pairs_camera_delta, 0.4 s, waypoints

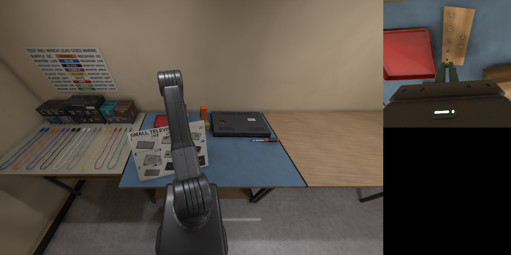R -96 -82 1063, 0 71 71, 100 -2 3, 8. Base. Head 0 45. Camera 757, 0 -71 -71

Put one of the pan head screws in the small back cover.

position x=+68 y=-47 z=-118 rotation rx=+0.2 ry=+0.6 rz=+0.7 grip=-8 | base forward=+0 left=+0 turn_left=+0.0
